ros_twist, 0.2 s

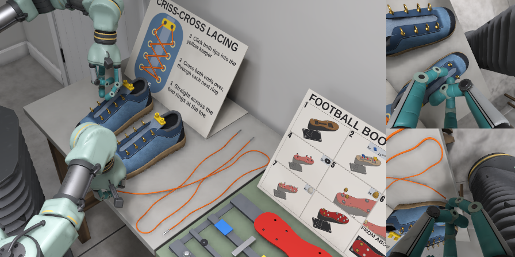R 456 -199 82, 8 25 -96, -95 32 0, 7, tips 0 24 111, 5 1 145, -5 1 145. L 475 92 149, -21 -32 -92, -83 -45 34, 21, tips 0 -28 102, 12 -7 147, -12 -7 147. Base. Camera 460 -954 1000, 18 69 -70, 97 -26 0

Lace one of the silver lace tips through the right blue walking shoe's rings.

right_twist: {linear: {x: -0.042, y: 0.040, z: -0.014}, angular: {x: 0.06, y: -0.55, z: 1.02}}
right_gripper: {position: 0.000}
right_thumb: {thumb_x: 0.000, thumb_y: 0.000, thumb_z: 0.000}
right_index: {index_x: 0.000, index_y: 0.000, index_z: 0.000}
right_middle: {middle_x: 0.000, middle_y: 0.000, middle_z: 0.000}
left_twist: {linear: {x: 0.001, y: -0.007, z: -0.015}, angular: {x: 0.00, y: 0.00, z: 0.00}}
left_gripper: {position: 0.021}
left_thumb: {thumb_x: 0.000, thumb_y: 0.000, thumb_z: 0.000}
left_index: {index_x: 0.000, index_y: 0.000, index_z: 0.000}
left_middle: {middle_x: 0.000, middle_y: 0.000, middle_z: 0.000}
cmd_vel: {linear: {x: 0.000, y: 0.000}, angular: {z: 0.00}}
